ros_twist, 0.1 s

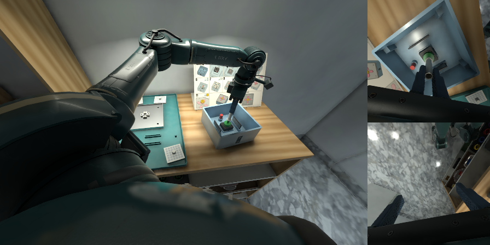R 295 -294 320, 0 0 -100, 0 100 0, 110. L 545 188 137, 0 1 -100, -97 -24 0, 15. Base. Head 43 46. Camera 88 56 483, 51 48 -71, 69 -73 0

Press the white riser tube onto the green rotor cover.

right_twist: {linear: {x: 0.000, y: 0.000, z: 0.000}, angular: {x: 0.00, y: 0.00, z: 0.00}}
right_gripper: {position: 0.110}
left_twist: {linear: {x: 0.002, y: -0.006, z: -0.011}, angular: {x: 0.00, y: 0.00, z: 0.00}}
left_gripper: {position: 0.000}
cmd_vel: {linear: {x: 0.000, y: 0.000}, angular: {z: 0.00}}
head: {pan: 0.00, tilt: 0.00}
